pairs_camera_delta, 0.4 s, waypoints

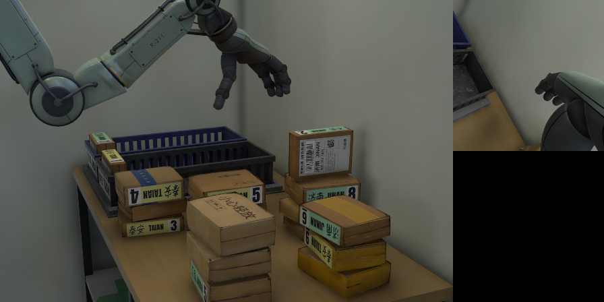R 48 -109 1344, 13 98 16, 70 -20 68, 115, tips 20 -34 135, 28 146 135, 5 146 136, -16 146 131. Base. Camera 521, -1 -96 -27

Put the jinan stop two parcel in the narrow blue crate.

position x=+102 y=+23 z=-67 rotation rx=+0.0 ry=+17.3 rz=+4.1 thumb thumb_x=+0 thumb_y=+0 thumb_z=+0 index index_x=+0 index_y=+0 index_z=+0 middle middle_x=+0 middle_y=+0 middle_z=+0 ring ring_x=+0 ring_y=+0 ring_z=+0 | base forward=+0 left=+0 turn_left=+0.0
